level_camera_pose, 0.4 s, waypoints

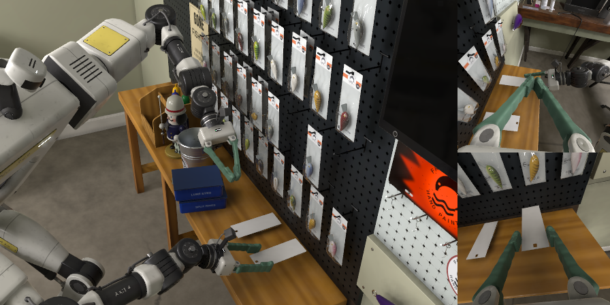R 90 1014 954, 83 42 38, 41 0 -91, 57. L 14 810 1066, 36 50 -79, -91 0 -42, 0. Camera 1093, 0 56 83, 100 0 0
R523753488583542538541500409057 L504703517536550421409500458000

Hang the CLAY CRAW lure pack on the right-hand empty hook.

R498728500584538539542501409054
